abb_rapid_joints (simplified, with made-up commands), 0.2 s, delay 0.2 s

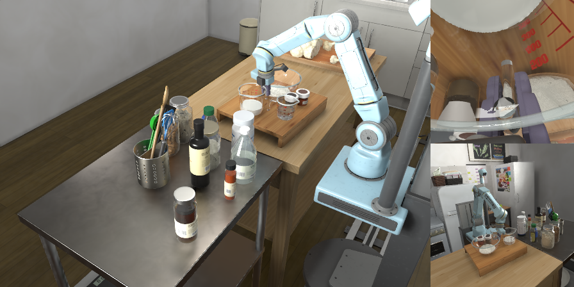R joints 9 26 9 102 -35 66 -83, 539 -55 130, -5 -17 -98, 96 -29 0, 13. Torso joints 534. Base. Camera -128 1364 969, 45 -68 -58, -83 -55 0
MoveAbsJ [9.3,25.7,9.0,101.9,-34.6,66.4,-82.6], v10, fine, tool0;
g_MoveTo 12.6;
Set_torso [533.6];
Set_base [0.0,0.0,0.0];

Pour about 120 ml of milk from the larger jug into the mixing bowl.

MoveAbsJ [9.1,22.3,9.3,97.9,-35.8,74.9,-87.2], v200, fine, tool0;
g_MoveTo 0.3;
